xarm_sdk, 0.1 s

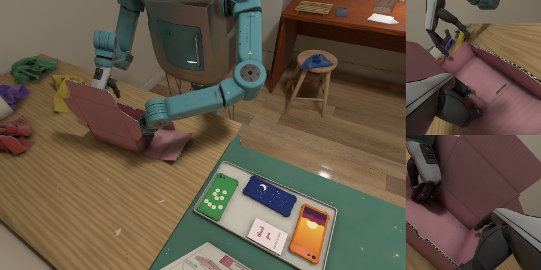R 471 -131 97, 0 0 -100, 100 8 0, 57, tips 15 -2 124, 14 98 125, 7 43 74. L 519 62 18, 0 -1 -100, -7 100 -1, 0, tips 16 -42 122, 21 -54 124, 5 -56 123. Base. Camera 879 546 664, -56 -36 -75, -48 87 -6
right.set_servo_cartesian([470.5, -130.8, 97.0, 179.8, 0.1, 94.6])
right.set_gripper_position(509)
right.move_thumb(15.1, -2.2, 124.3)
right.move_index(14.4, 97.9, 124.6)
right.move_middle(6.6, 42.8, 74.0)
left.set_servo_cartesian([519.5, 62.4, 18.0, -179.6, 0.2, -175.8])
left.set_gripper_position(0)
left.move_thumb(16.1, -42.3, 122.3)
left.move_index(21.5, -53.9, 124.1)
left.move_middle(4.6, -55.6, 123.3)
base.move(0.0, 0.0, 0.0)

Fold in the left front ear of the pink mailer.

right.set_servo_cartesian([473.7, -125.3, 104.0, 179.7, 0.5, 100.1])
right.set_gripper_position(376)
right.move_thumb(16.0, 7.8, 118.3)
right.move_index(15.4, 82.9, 114.6)
right.move_middle(6.6, 42.9, 73.9)
left.set_servo_cartesian([520.3, 63.6, 12.3, -179.9, 0.0, -176.0])
left.move_thumb(20.5, -63.2, 112.3)
left.move_index(19.2, -35.8, 115.1)
left.move_middle(4.7, -52.4, 122.0)
